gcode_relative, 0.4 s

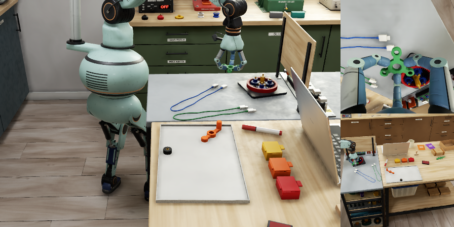R -169 -601 962, -1 -1 -100, 64 -77 0, 33, tips 0 -25 131, 21 12 131, -21 12 132. Base. Camera -1712 -1011 1621, 80 35 -48, 40 -92 0

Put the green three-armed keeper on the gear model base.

G91 G1 X0.0 Y0.0 Z0.0 A0.0 B0.0 C0.0 S18.0
M100 (base) 43.5 -54.6 0.0
